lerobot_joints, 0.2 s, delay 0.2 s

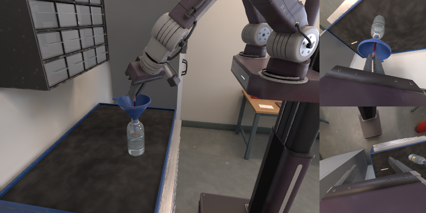R joints -22 18 93 0 68 22, 404 -51 1302, 0 0 -100, 0 100 0, 110. L joints 31 43 91 56 47 -111, 550 300 1201, 49 -42 -77, 64 77 -1, 7. Torso joints 899. Camera 372 878 1435, 14 -90 -42, -99 -16 1
{"right_j1.pos": -21.6, "right_j2.pos": 18.5, "right_j3.pos": 93.2, "right_j4.pos": -0.1, "right_j5.pos": 68.3, "right_j6.pos": 21.6, "right_grip.pos": 100, "left_j1.pos": 31.3, "left_j2.pos": 42.8, "left_j3.pos": 91.0, "left_j4.pos": 55.7, "left_j5.pos": 47.4, "left_j6.pos": -110.9, "left_grip.pos": 7, "t1.pos": 898.6}

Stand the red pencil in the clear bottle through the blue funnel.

{"right_j1.pos": -21.6, "right_j2.pos": 18.4, "right_j3.pos": 93.3, "right_j4.pos": 0.0, "right_j5.pos": 68.3, "right_j6.pos": 21.6, "right_grip.pos": 100, "left_j1.pos": 28.9, "left_j2.pos": 47.0, "left_j3.pos": 90.1, "left_j4.pos": 53.1, "left_j5.pos": 42.1, "left_j6.pos": -109.4, "left_grip.pos": 7, "t1.pos": 898.6}
